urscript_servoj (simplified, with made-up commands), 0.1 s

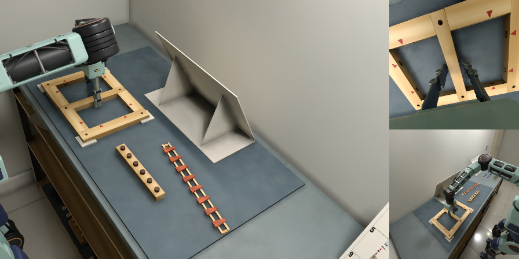R joints 15 76 64 96 102 -63 -104, 493 235 30, 1 0 -100, 1 100 0, 42. Torso joints 455. Base. Camera 11 -841 974, 50 54 -68, 79 -61 10
servoj([0.2635, 1.3341, 1.1205, 1.6820, 1.7743, -1.1079, -1.8170])
rq_move(177)
set_torso([0.455])
set_base([0.000, 0.000, 0.0000])

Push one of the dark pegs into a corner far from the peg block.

servoj([0.2684, 1.3205, 1.1307, 1.6884, 1.7861, -1.1161, -1.8191])
rq_move(184)
